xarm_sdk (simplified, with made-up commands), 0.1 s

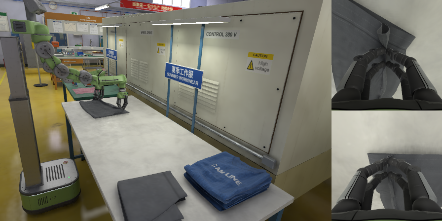R 636 -163 52, 1 0 -100, -99 -14 -1, 0, tips 18 -3 147, 18 11 147, -18 10 147, -18 -4 147. L 515 203 49, -15 -7 -99, 88 45 -16, 0, tips 17 4 147, 18 -11 148, -18 -10 147, -18 6 148. Base. Camera 35 -1884 667, 49 81 -33, 86 -51 5
right.set_servo_cartesian([636.4, -163.3, 52.5, -179.4, 0.1, -82.2])
right.set_gripper_position(0)
right.move_thumb(18.1, -3.4, 146.8)
right.move_index(18.4, 11.2, 146.6)
right.move_middle(-18.4, 9.9, 147.0)
right.move_ring(-18.4, -4.4, 147.4)
left.set_servo_cartesian([515.5, 202.9, 49.2, -170.6, -0.3, 117.1])
left.set_gripper_position(0)
left.move_thumb(17.5, 4.0, 147.4)
left.move_index(18.4, -10.8, 147.6)
left.move_middle(-18.4, -9.6, 147.2)
left.move_ring(-18.4, 5.7, 147.6)
base.move(0.0, 0.0, 0.0)

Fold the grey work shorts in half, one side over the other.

right.set_servo_cartesian([644.2, -163.1, 48.2, -179.9, -0.1, -82.1])
right.move_thumb(18.2, 23.9, 129.2)
right.move_index(18.4, -27.5, 121.9)
right.move_middle(-18.4, -28.0, 121.3)
right.move_ring(-18.4, 34.9, 118.9)
left.set_servo_cartesian([519.9, 202.6, 46.1, -170.3, -1.0, 117.7])
left.move_thumb(18.4, -24.9, 128.8)
left.move_index(18.4, 30.3, 120.7)
left.move_middle(-18.4, 30.4, 120.5)
left.move_ring(-18.4, -35.2, 118.0)
base.move(0.1, 0.0, 0.0)
